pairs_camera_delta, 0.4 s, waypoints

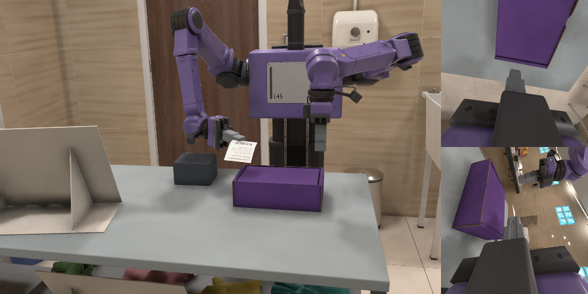R 58 -21 1367, 67 27 -69, 3 -94 -34, 0. L 267 -2 1207, 3 97 24, 25 -24 94, 0. Base. Camera 493, -4 -96 -26

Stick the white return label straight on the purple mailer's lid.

R: position x=+82 y=+25 z=-35 rotation rx=+0.6 ry=+1.2 rz=+0.6 grip=-1 | L: position x=-57 y=+2 z=+16 rotation rx=-0.3 ry=-0.2 rz=+0.0 grip=+1 | base forward=+0 left=+0 turn_left=+0.0
